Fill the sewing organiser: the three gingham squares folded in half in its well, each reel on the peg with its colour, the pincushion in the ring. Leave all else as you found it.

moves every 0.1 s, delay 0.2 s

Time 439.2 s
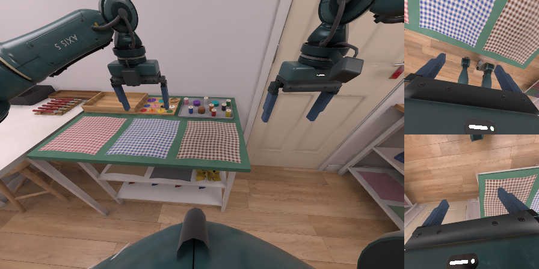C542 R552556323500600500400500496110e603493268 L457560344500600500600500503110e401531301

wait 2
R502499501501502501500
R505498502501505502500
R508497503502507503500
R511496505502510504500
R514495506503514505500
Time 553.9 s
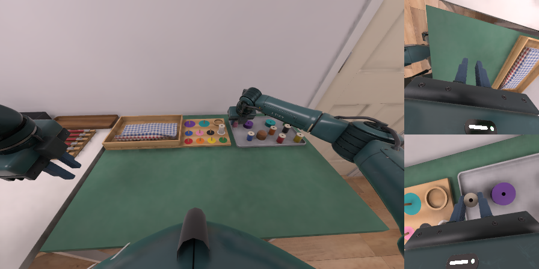C541 R541601391498586550600500504027e590552306 L417572300500599514496485599018e363535242

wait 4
R500494500
R500487500
R500478500
R499474500
R495472498
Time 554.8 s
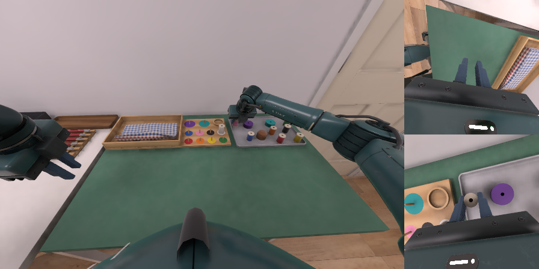C541 R541598391498586550600500504027e590551306 L417572300500599514496486599018e363535242

R488473496500499500500
R478483493500497500500
R470495490499496499500
R466500489500495499500
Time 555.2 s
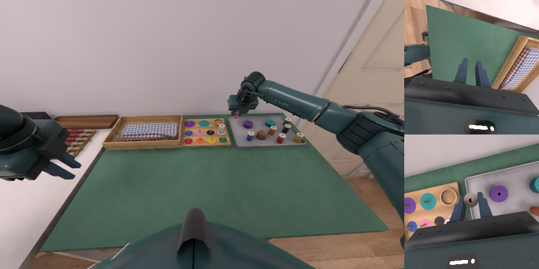C541 R538586390497586550600500505027e589546307 L417572300500599514496486599018e363535242

R465501488500495500500
R466502488500496500500
R466501488500496500500
R466501488500495500500
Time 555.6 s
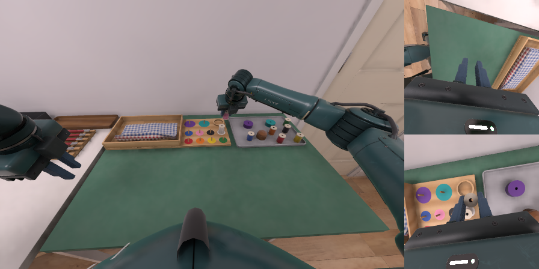C541 R524585385494587550599500512027e583546310 L417572300500599514496486599018e363535242

R466501489500495500500
R466501489500496500500
R467501488500496500500
R471504490500496501500
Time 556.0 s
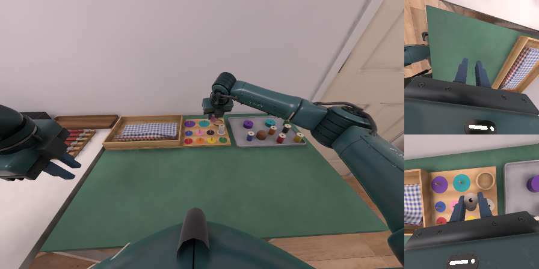C541 R509586380491587549598500519027e575546313 L417572300499599514496486599018e363535242

R478509492500497501500
R487513495500498500500
R496513499
R500508500
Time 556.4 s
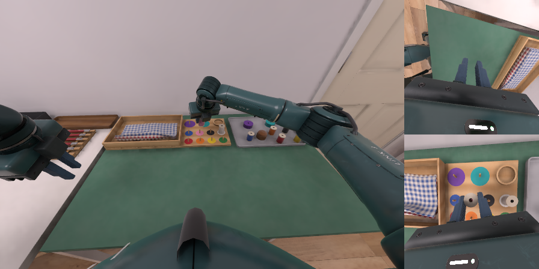C541 R496588376488587548597500524027e568547314 L417572300500599514496486599018e363535242

hold
R500500500
hold
hold
R500501500
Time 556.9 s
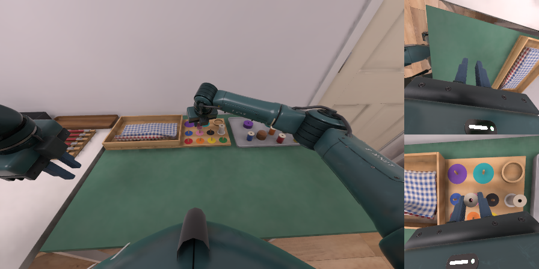C541 R495591376488587549597500525027e567549314 L417572300500599514496486599018e363535242

hold
R500503500
R500504500
R500504500
R500504500
